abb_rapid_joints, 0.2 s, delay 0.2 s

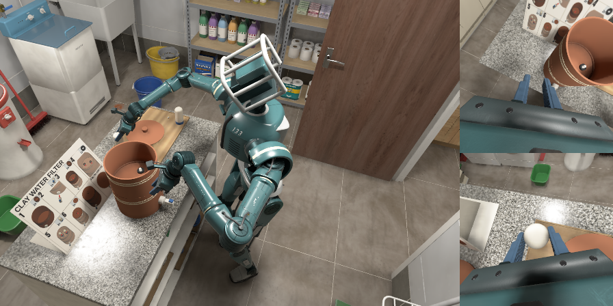R joints 69 62 -88 80 -122 43 44, 598 -435 922, 57 -10 -82, -18 -98 -1, 46. L joints 94 51 -79 125 -108 80 55, 465 136 1152, 54 -20 -82, -35 -94 0, 26. Torso joints 471. Base. Camera 460 878 2116, -24 -64 -73, -95 30 5
T_ROB_R: MoveAbsJ [68.9,61.6,-88.0,80.3,-122.1,43.0,43.9], vmax, fine, tool0;
T_ROB_R: g_MoveTo 45.8;
T_ROB_L: MoveAbsJ [94.3,51.1,-78.9,125.2,-107.8,79.7,54.8], vmax, fine, tool0;
T_ROB_L: g_MoveTo 26.2;
Set_torso [470.7];
Set_base [0.0,0.0,0.0];

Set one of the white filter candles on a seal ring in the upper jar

T_ROB_R: MoveAbsJ [75.8,64.4,-84.2,89.3,-119.6,53.9,41.3], vmax, fine, tool0;
T_ROB_R: g_MoveTo 36.1;
T_ROB_L: MoveAbsJ [94.3,51.2,-78.9,125.2,-107.8,79.7,54.8], vmax, fine, tool0;
